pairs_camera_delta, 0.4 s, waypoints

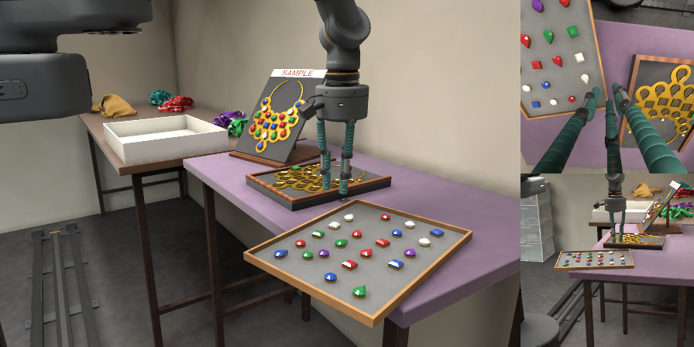R 160 21 792, 2 95 30, -97 -5 23, 31. Camera 325, -3 -95 -30

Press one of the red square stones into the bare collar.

position x=+39 y=+58 z=-123 rotation rx=-0.4 ry=-1.2 rz=-0.1
